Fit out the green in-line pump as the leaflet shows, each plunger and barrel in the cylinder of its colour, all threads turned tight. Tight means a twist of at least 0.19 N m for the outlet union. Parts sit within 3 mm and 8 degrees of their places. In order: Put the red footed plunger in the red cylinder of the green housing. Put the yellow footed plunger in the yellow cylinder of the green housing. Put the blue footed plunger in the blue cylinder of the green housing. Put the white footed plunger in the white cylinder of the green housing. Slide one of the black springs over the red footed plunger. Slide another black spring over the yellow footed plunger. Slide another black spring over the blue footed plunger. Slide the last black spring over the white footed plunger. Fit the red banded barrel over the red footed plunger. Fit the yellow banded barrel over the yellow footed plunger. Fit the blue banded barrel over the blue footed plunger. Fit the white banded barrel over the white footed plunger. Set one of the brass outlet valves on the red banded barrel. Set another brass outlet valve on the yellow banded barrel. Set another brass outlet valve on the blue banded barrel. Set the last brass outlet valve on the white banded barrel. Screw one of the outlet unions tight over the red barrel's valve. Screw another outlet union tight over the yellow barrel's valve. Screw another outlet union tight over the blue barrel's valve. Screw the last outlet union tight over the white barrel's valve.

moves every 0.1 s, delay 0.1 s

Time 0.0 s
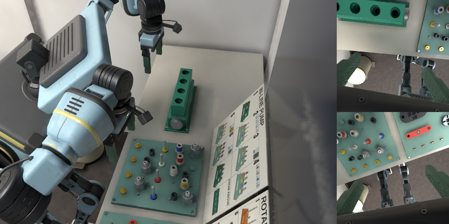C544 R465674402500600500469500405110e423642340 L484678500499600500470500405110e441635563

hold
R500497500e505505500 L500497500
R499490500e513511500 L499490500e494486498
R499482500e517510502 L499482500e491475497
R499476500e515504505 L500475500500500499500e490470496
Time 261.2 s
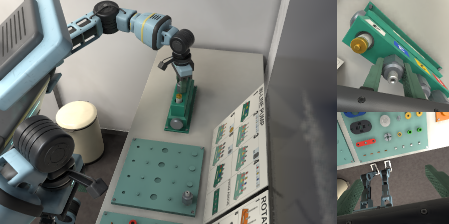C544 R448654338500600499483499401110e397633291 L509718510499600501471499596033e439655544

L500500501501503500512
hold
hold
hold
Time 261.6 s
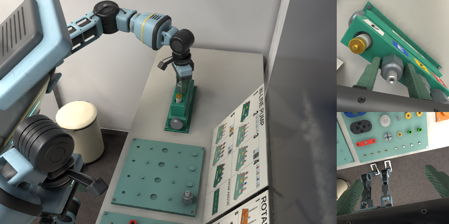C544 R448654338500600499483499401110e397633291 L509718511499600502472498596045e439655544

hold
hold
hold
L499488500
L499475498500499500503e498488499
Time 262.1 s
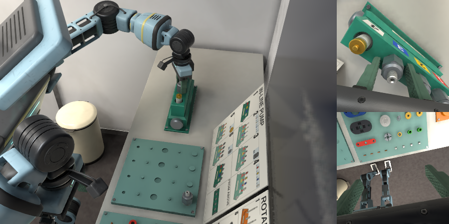C544 R448654338500600499483499401110e397633291 L509718511499600502473498596045e439655544

L500465492500494500500
L500465483500487500500
L500480467500474500500
L500498453500462500500
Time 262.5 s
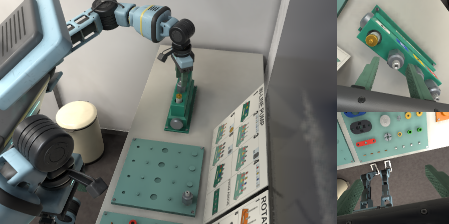C544 R448654338500600499483499401110e397633291 L508705507499600502464498593048e440650542

L501510447500457500500e519494476
L501512446500455499500e520494473
L501513447500455499500e520496471
L500514447500455500500e520498468
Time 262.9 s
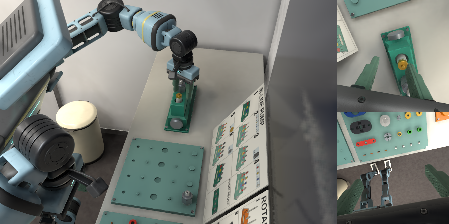C544 R448654338500600499483499401110e397633291 L509707486500600502418498557048e448647532

L501513448500455500500e519496465
L501513447500456499500
L501512447499456498500
L500513448500455499500
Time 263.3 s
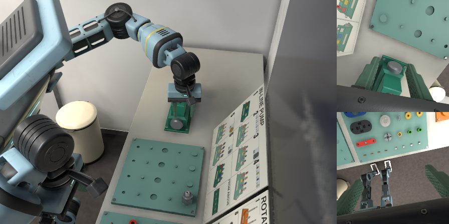C544 R448654338500600499483499401110e397633291 L509713463499600502400499494048e456646517

L501513447500455499500e513500456
L501513447499456499500e511501455
L501513447499455499500e509504453
L500513448500455499500e507506451
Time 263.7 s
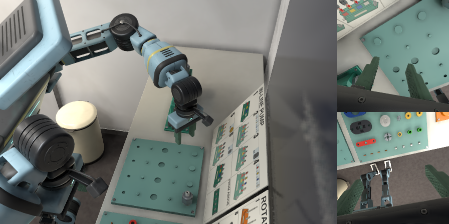C544 R448654338500600499483499401110e397633291 L509719440499600502425501434048e462647498

L501512447500456499500e503507448
L501513448499456499500
L501512449499457499500
L501511453500460499500
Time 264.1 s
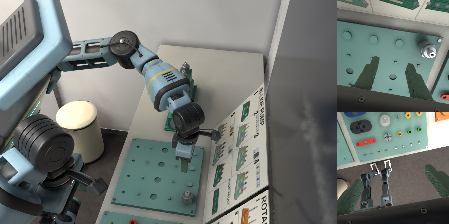C544 R448654338500600499483499401110e397633291 L509724417499600502482502402048e464650476

L500509462500468499500
L500507473500477499500
L501504486499488499500
hold
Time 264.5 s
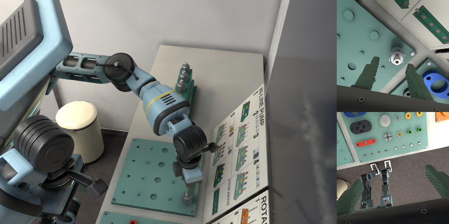C544 R448654338500600499483499401110e397633291 L509729400499600502530503405048e461657458

hold
hold
L500510500
L500521500499500499500e501508500
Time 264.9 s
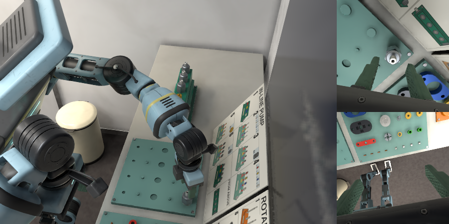C544 R448654338500600499483499401110e397633291 L509729399499600502533502406048e461658457

L500527500e500511500
L501526500499500500500e499514499
L500523500499500500500e500513498
L500515500
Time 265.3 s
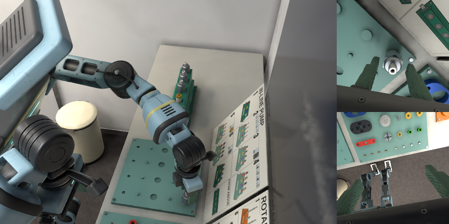C544 R448654338500600499483499401110e397633291 L509739399500600500533500406048e461663456

L500507500
L500502500
hold
L500500500500500500460
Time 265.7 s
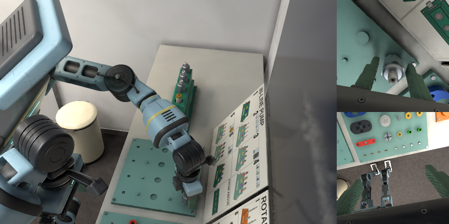C544 R448654338500600499483499401110e397633291 L509743399500600500533500406048e461665456

L500500500500500500460
L500500500500500500460
L500500500500500500467
hold
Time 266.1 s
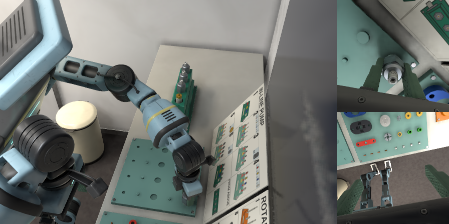C544 R448654338500600499483499401110e397633291 L509743399500600500533500406033e461665456

hold
L500493500
L499485502500499500500
L499477513500496500500
L499474525500492500500
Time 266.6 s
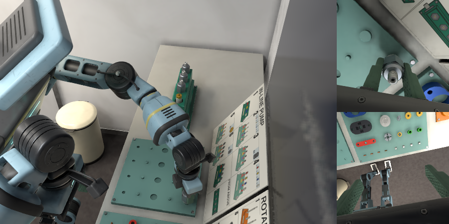C544 R448654338500600499483499401110e397633291 L509739400500600500534500406033e462663457

L499475538500488501500
L498478546500486501500e504472548
Re500500500 L498480549499485500500e501472548
L497481549500484500500e497476547
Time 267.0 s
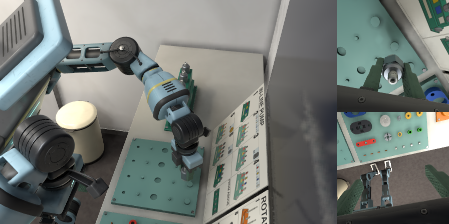C544 R448654338500600499483499401110e397633291 L509729417500600500551500414033e464652474

L498481549500484501500e494480546
L498482550500485501500e492482544
L498480549500485501500e489482542
L497481549500484501500e487484540
